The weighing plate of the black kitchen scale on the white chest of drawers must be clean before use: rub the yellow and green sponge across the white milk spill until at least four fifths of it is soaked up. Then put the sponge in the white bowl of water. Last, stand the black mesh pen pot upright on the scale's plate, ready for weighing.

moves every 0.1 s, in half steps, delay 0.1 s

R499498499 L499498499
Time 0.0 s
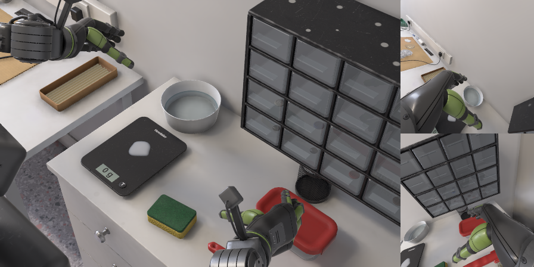C545 R520700398475558577595499532096t515488623i521606624m504606625r487607622l472604602e517728300 L455674476577562518530490405096t515512623i521394624m504394625r487393622l472396602e361664475

hold
Li501500500r500511501l500502501
Li502500500m501500500r500542494l502524507
Lm502500500r502564467l506554496
Li502500500r503552448l507562468
Lr502525456l504538454
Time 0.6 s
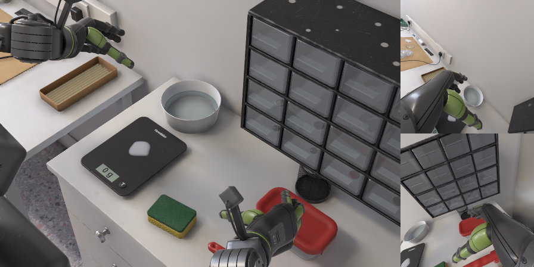C545 R520700398475558577595499532096t515488623i521606624m504606625r487607622l472604602e517728300 L455674476577562518530490405096t515512623i523395624m505394625r488436614l474422609e361664475

Ll502512462
Lr500500495l500500484
Lt500499500i500501500m500501500r500499495l501500494
L504506496501506501500t500495501i500506501m500505500
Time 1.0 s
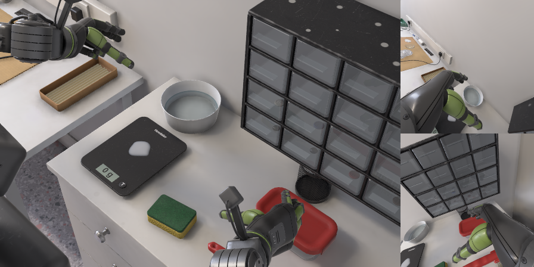C545 R520700398475558577595499532096t515488623i521606624m504606625r487607622l472604602e517728300 L455674476577562518530490405096t515512623i524395624m506394625r490461571l479461562e361664475

L514520488501514501500
L524538481503524503500t500495501m500505500
L531550474504530504500t500494501i500502500m500501500r500500499
L533558468506534506500t500499500i500501500m500502500
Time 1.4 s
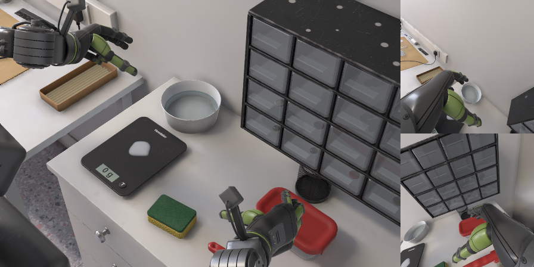C545 R520700398475558577595499532096t515488623i521606624m504606625r487607622l472604602e517728300 L459678473577563511520492402093t515507624i524400625m506399625r490460567l479461559e361667475

L532564464506536506500
L527570460504538504500i500499500e493530502
L523576456504536504500
L516584452504536504500
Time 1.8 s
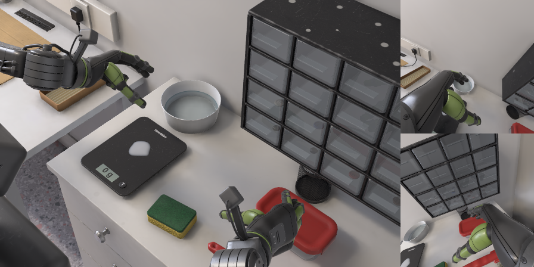C545 R520700398475558577595499532096t515488623i521606624m504606625r487607622l472604602e517728300 L466693465575566493494496400090t515506624i524401625m506400625r490460566l479461559e361674476

L510590449504534504500
L503590448504532504500
L499592446504530504500e494540500
L496592446504528504500e497536500
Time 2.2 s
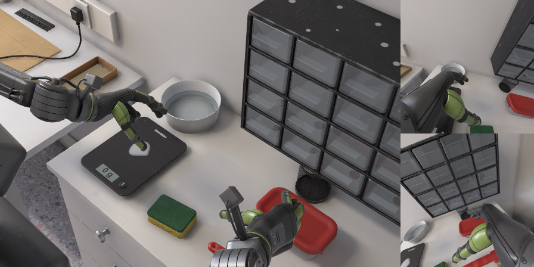C545 R520700398475558577595499532096t515488623i521606624m504606625r487607622l472604602e517728300 L469712454569569476469499405090t515506624i524400625m506401625r490460566l479461559e360683477

L495590445504526504500
L493578452503522503500
L495564462500518503500
L495540476501512501500
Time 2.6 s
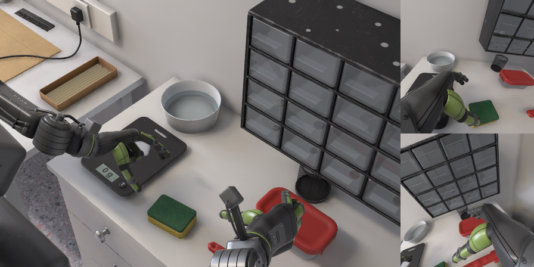C545 R520700398475558577595499532096t515488623i521606624m504606625r487607622l472604602e517728300 L467732442561571466451500413090t515506624i524401625m506401625r490460566l479461559e360692476

L497516489
hold
hold
hold
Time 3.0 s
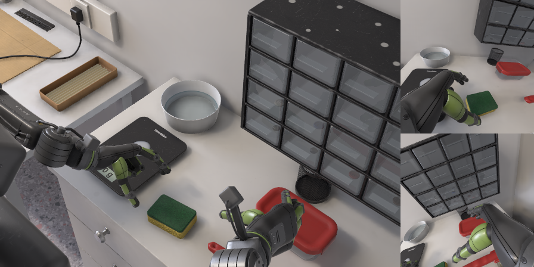C545 R520700398475558577595499532096t515488623i521606624m504606625r487607622l472604602e517728300 L467737439559572463446500416090t515506624i524401625m506401625r490460566l479461559e361696476

hold
hold
L497496500
hold
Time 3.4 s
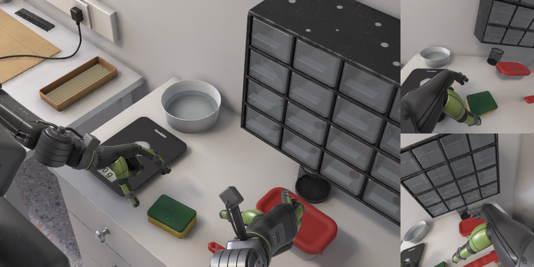C545 R520700398475558577595499532096t515488623i521606624m504606625r487607622l472604602e517728300 L467737439559572463446500416090t515506624i524401625m506401625r490460566l479461559e361696476

hold
L501500499
L514508491
L529520484
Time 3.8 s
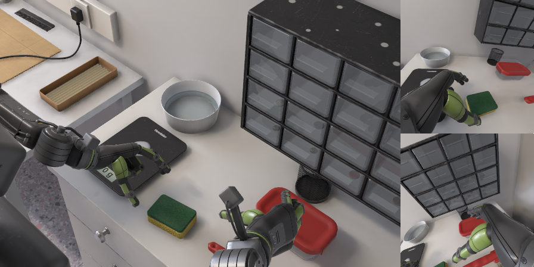C545 R520700398475558577595499532096t515488623i521606624m504606625r487607622l472604602e517728300 L467737439559572463446500416090t515506624i524401625m506401625r490460566l479461559e361696476

L542530479499500501500e561522503
L543536478e564524500
L531542482
L514546491
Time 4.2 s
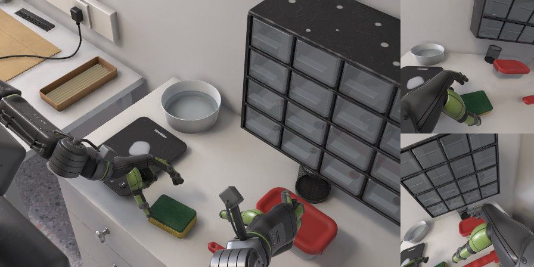C545 R520700398475558577595499532096t515488623i521606624m504606625r487607622l472604602e517728300 L475743435558572462446499416090t515506624i524401625m506401625r490460566l479461559e372700476

L503540497
L499532499
L497516500
L499504499
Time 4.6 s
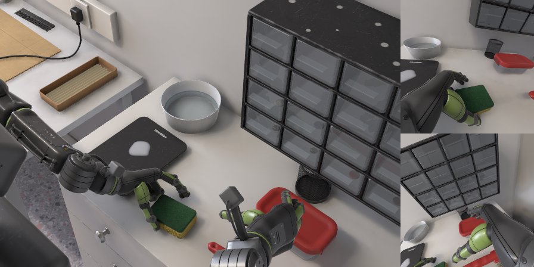C545 R520700398475558577595499532096t515488623i521606624m504606625r487607622l472604602e517728300 L477753433558572463446499416090t515506624i524401625m506401625r490460566l479461559e375707475

hold
hold
Lt501491500i497506500m498507500
Lt503476501i497517502m498518500
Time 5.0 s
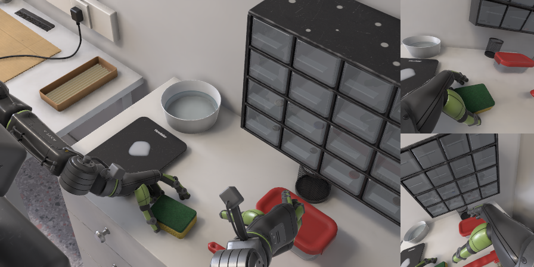C545 R520700398475558577595499532096t515488623i521606624m504606625r487607622l472604602e517728300 L477753433558572463446499416090t515506624i524401625m506401625r490460566l479461559e375707475

Lt504470501i498520502m498517501
Lt503478500i500520500m499515501
Lt502487499i500518498m500514500
Lm500515499
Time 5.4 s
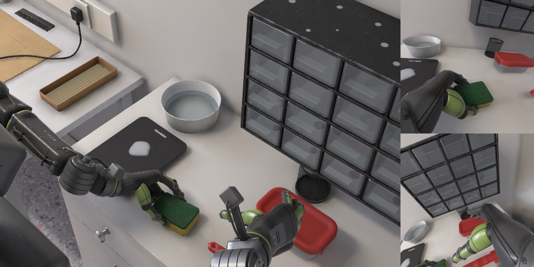C545 R520700398475558577595499532096t515488623i521606624m504606625r487607622l472604602e517728300 L477753433558572463446499416051t518483626i521418627m504417626r490460566l479461559e375707475

Lm501512499
hold
hold
Lm500505499
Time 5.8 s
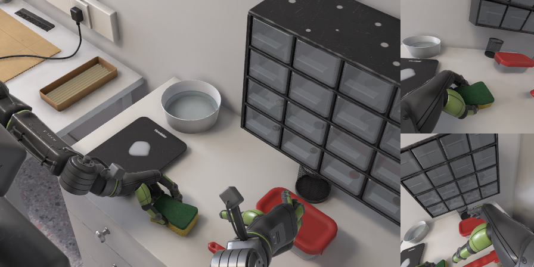C545 R520700398475558577595499532096t515488623i521606624m504606625r487607622l472604602e517728300 L477753433558572463446500416040t519482625i521427626m504428626r490460566l479461559e375707475

hold
hold
L493474510500496500500
L486450526500488500500e487466510
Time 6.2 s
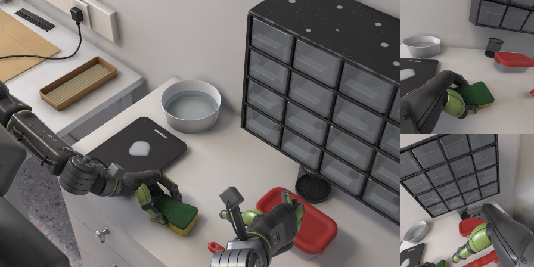C545 R520700398475558577595499532096t515488623i521606624m504606625r487607622l472604602e517728300 L477753433558572463446500416039t520482625i521427626m504428626r490460566l479461559e375707475

L477440550500478500500e476456510
L469448570500470500500
L462468583501466499500
L461490587501462499500
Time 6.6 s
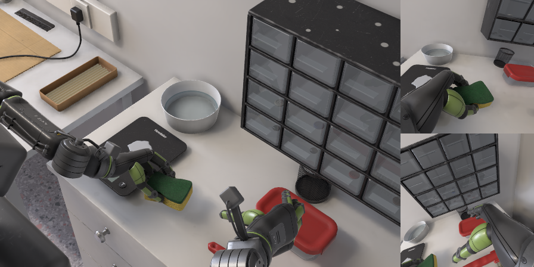C545 R520700398475558577595499532096t515488623i521606624m504606625r487607622l472604602e517728300 L473743444563572472460499409039t520482625i521427626m504428626r490460566l479461559e369700476

L461502590500460500500e466494495
L462506588500462500500e472492495
L464506587500462500500e474498495
L464508584501462501500e479500496
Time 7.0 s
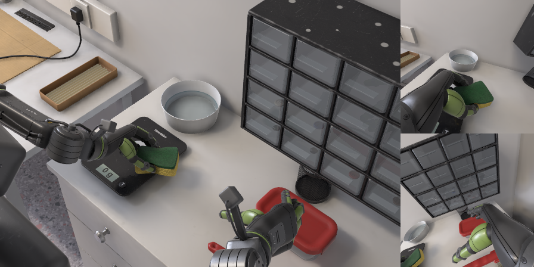C545 R520700398475558577595499532096t515488623i521606624m504606625r487607622l472604602e517728300 L465742464569572491487500401039t520482625i521427626m504428626r490460566l479461559e360698475

L469506570501470501500e486498497
L478502551501478499500e493496499
L488500527500488500500e499500499
L496496507500496500500
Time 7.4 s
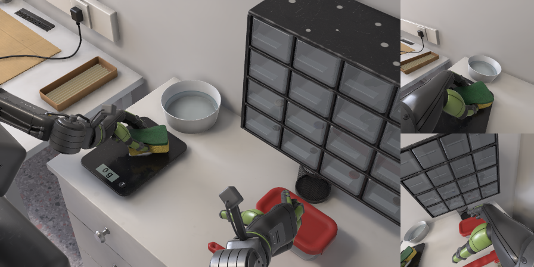C545 R520700398475558577595499532096t515488623i521606624m504606625r487607622l472604602e517728300 L459744480569572507510500400039t520482625i521427626m504428626r490460566l479461559e357698475

hold
hold
hold
hold
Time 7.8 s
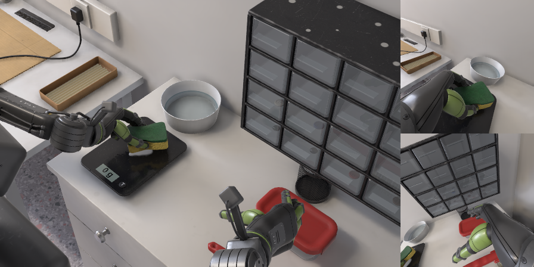C545 R520700398475558577595499532096t515488623i521606624m504606625r487607622l472604602e517728300 L459744481568572508512500401039t520482625i521427626m504428626r490460566l479461559e357698475

L500498497
hold
hold
hold
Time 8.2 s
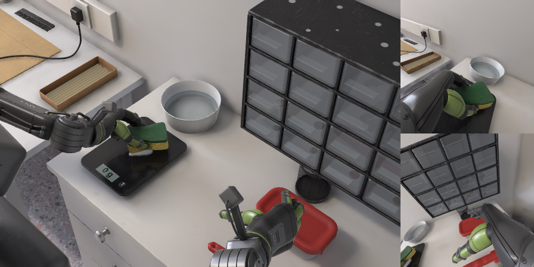C545 R520700398475558577595499532096t515488623i521606624m504606625r487607622l472604602e517728300 L459744481568572508511500401039t520482625i521427626m504428626r490460566l479461559e357698475

L500510497
L501520496
L501524496
L500522497500498500500
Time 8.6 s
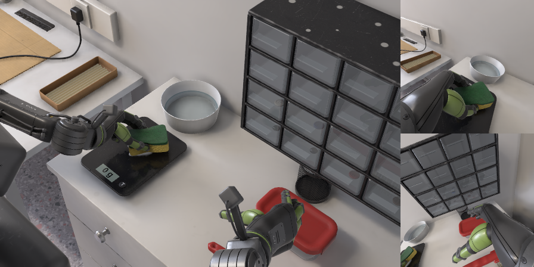C545 R520700398475558577595499532096t515488623i521606624m504606625r487607622l472604602e517728300 L459746481568572508511500401039t520482625i521427626m504428626r490460566l479461559e357700475

L489516503
L475508509
L458504504500500500500m500506498
L448504497m499508497
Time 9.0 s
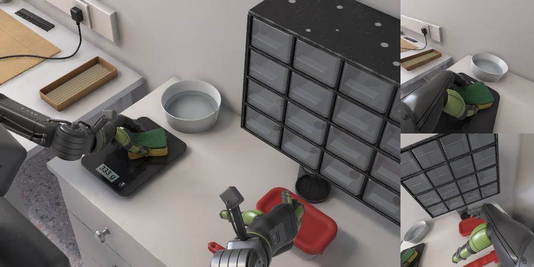C545 R520700398475558577595499532096t515488623i521606624m504606625r487607622l472604602e517728300 L457749481569572509512500401039t520482625i521428626m505430626r490460566l479461559e356701474

L452504487m499511497
L467504479m499512497
L494504480m499511497e504498501
L518504484
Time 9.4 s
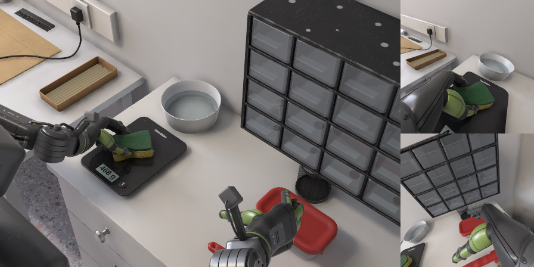C545 R520700398475558577595499532096t515488623i521606624m504606625r487607622l472604602e517728300 L449749480569572509512501401037t520483625i521429626m504433625r490460566l479461559e347700471

L539504491m500508498
L551504499m501505500
L545504510m502501501
L529504516i500503500m503497502
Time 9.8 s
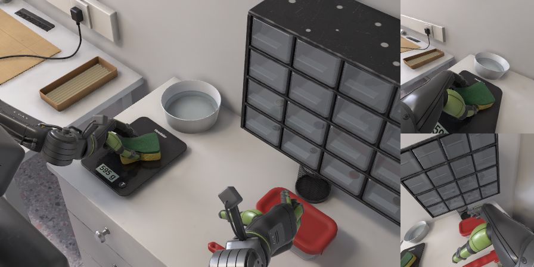C545 R520700398475558577595499532096t515488623i521606624m504606625r487607622l472604602e517728300 L455749478569572509512501401035t520483625i521430625m503437624r490460566l479461559e355701474

L503502517m504493502
L479502516m503491502
L459502508m500493500
L448502497m496499499
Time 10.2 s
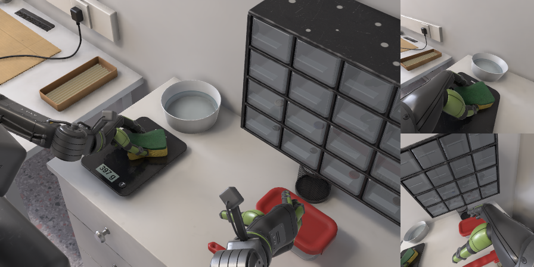C545 R520700398475558577595499532096t515488623i521606624m504606625r487607622l472604602e517728300 L457750481569572509512500401039t520483625i521428626m507429627r490460566l479461559e356701474

L454502487m495506497e460488489
L466502481e474492492
L481504485e487496496
hold
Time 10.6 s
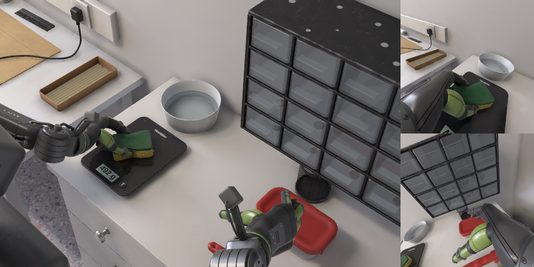C545 R520700398475558577595499532096t515488623i521606624m504606625r487607622l472604602e517728300 L448749480569572509512501401040t520482625i521427626m504427625r490460566l479461559e348699472

hold
hold
L504472504497502506500
L512440511496502513500
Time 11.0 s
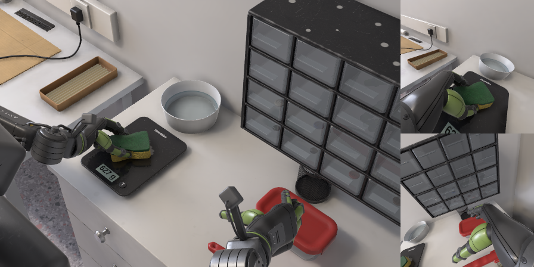C545 R520700398475558577595499532096t515488623i521606624m504606625r487607622l472604602e517728300 L448749479569572509512501401040t520482625i521427626m503428625r490460566l479461559e347699471

L529418528498504517500
L549420541498506520500
L566440558498506520500m500504499e568462524
L576464568499504518500
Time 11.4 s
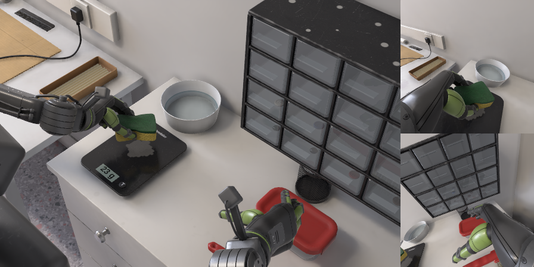C545 R520700398475558577595499532096t515488623i521606624m504606625r487607622l472604602e517728300 L454735485560580506509500400040t520482625i521427626m502428625r490460566l479461559e353692474

L579482573499502516500
L579490573497502514500
L579492573499504513500e592488505
L576492571500504511500e592486500
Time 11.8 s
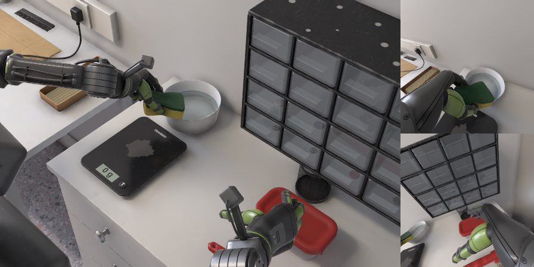C545 R520700398475558577595499532096t515488623i521606624m504606625r487607622l472604602e517728300 L471731500549587502507499400040t520482625i521427626m502428625r490460566l479461559e371688478

L562494560500502511500e582490495
L545498543500500508500e565494493
L522500524502500504500
hold
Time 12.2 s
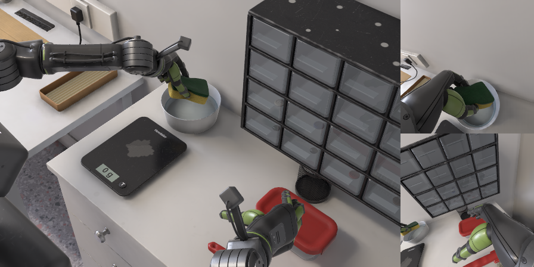C545 R520701398475558577595499532096t515488623i521606624m504606625r487607622l472604602e518728300 L484730513541591500504498400040t520482625i521427626m502428625r490460566l479461559e388686477

hold
hold
hold
L499498499
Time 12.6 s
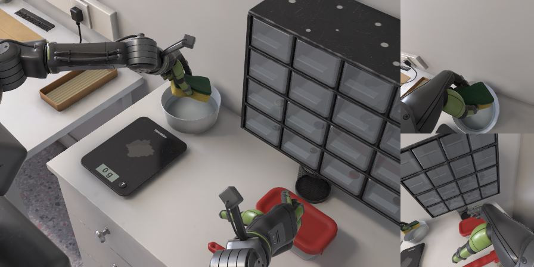C545 R520700398475558577595499532096t515488623i521606624m504606625r487607622l472604602e517728300 L485730514541591501504499400040t520482625i521427626m502428625r490460566l479461559e389686477

L500510503
L503530508501500499500
L503548508
L500556506501500499500
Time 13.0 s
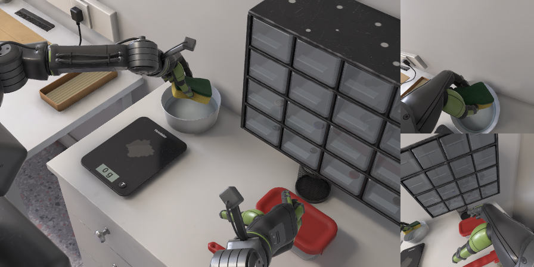C545 R520700398475558577595499532096t515488623i521606624m504606625r487607622l472604602e517728300 L486733515541591501504499400040t520482625i521427626m502428625r490460566l479461559e390687477

L499552501
L497546500
L499532499
hold
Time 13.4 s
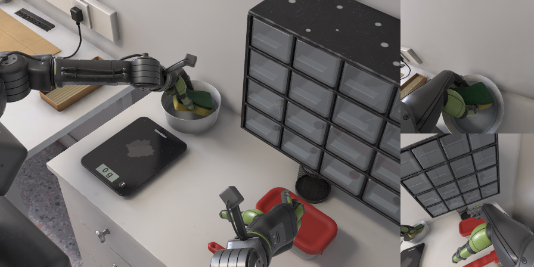C545 R520700398475558577595499532096t515488623i521606624m504606625r487607622l472604602e517728300 L486745516542591502504500400040t520482625i521427626m502428625r490460566l479461559e391693476

L499502499
hold
hold
hold
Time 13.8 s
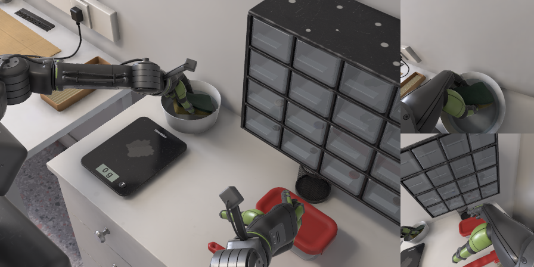C545 R520700398475558577595499532096t515488623i521606624m504606625r487607622l472604602e517728300 L486747516542591502504500400040t520482625i521427626m502428625r490460566l479461559e391694476

hold
L497496500
hold
hold
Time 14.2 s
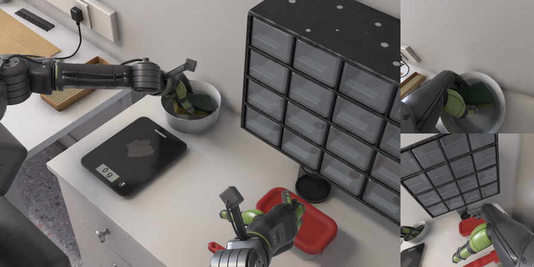C545 R520700398475558577595499532096t515488623i521606624m504606625r487607622l472604602e517728300 L486747516542591502504500400040t520482625i521427626m502428625r490460566l479461559e391694476

hold
Lt494509499i503487499m505486501
Lt493518498i504477498m506475500
Lt493519498i504476497m507475499
